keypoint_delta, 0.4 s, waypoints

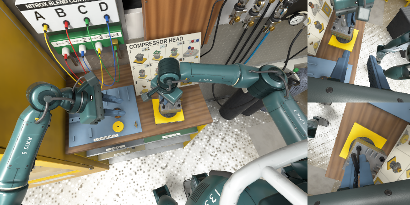R 45 599 288, 0 100 2, -74 -1 67, 5. L -108 480 208, 69 71 17, 24 1 -97, 34. Base. Camera 807, 0 91 42, 100 0 0

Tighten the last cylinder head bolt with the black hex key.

R502500500499500520497500481 L500500500 B500500500
